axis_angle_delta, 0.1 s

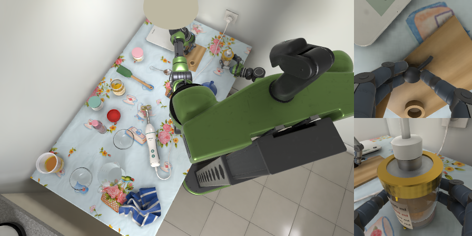R 536 -216 52, 92 16 -34, 17 -98 0, 64, tips 0 -40 145, 12 41 146, -12 40 146. L 675 10 32, 0 0 -100, 1 -100 0, 19, tips 0 19 145, 12 -16 146, -12 -18 146. Base. Camera -118 350 1264, 28 -11 -95, -28 -96 3

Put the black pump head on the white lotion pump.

right position: 0.0 0.0 0.0; rotation: 0.87 0.48 -0.14 0.1; gripper: 4.9; thumb: 0.0 3.9 -1.2; index: 0.0 -3.2 -0.7; middle: 0.0 -3.2 -0.7
left position: 0.0 0.0 0.3; gripper: 0.4; thumb: 0.0 -1.1 -0.4; index: 0.0 0.9 -0.3; middle: 0.0 0.9 -0.3
base: 0.0 0.0 0.0
